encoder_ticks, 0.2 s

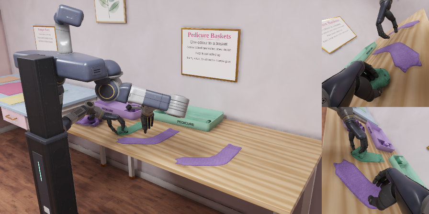R joints 55 74 -111 111 52 -42 25, 427 -99 87, 0 1 -100, 71 70 1, 35, tips 15 22 124, 21 72 125, 4 71 125, -12 71 121, -28 74 109. L joints 9 -4 6 98 55 -70 -70, 440 131 23, 23 -29 -93, -63 68 -37, 28, tips 15 -26 124, 21 -69 125, 4 -69 125, -12 -69 122, -28 -72 110. Torso joints 609. Base. Camera -740 -1130 751, 75 58 -32, 61 -79 -2
2675,2886,786,3311,2638,1569,2329,35,15,22,124,21,72,125,4,71,125,-12,71,121,-28,74,109,2146,2008,2121,3159,2676,1249,1251,28,15,-26,124,21,-69,125,4,-69,125,-12,-69,122,-28,-72,110,609,0,0,2048

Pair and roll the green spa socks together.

2676,2886,786,3311,2637,1569,2329,35,15,22,124,21,73,124,4,72,125,-12,71,121,-28,74,109,2144,2011,2119,3156,2675,1254,1253,21,15,-29,124,21,-65,125,4,-64,125,-12,-64,122,-28,-67,110,609,0,0,2048
